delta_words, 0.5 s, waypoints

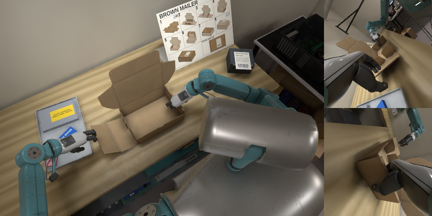R 45 880 523, -23 91 36, -84 0 -54, 5, tips 15 36 124, 21 57 125, 5 56 125. L -306 811 298, 10 96 25, -77 24 -60, 43, tips 15 -17 125, 21 -75 125, 4 -76 126. Base. Camera 913, -1 87 49, 100 1 0

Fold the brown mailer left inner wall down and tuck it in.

R down 2 tipaway 0 close 5t502506498i500498499m500496498 L left 11 down 13 near 6 tipaway 2 ccw 1 tipright 3 close 1t500500500i500500500m500500500
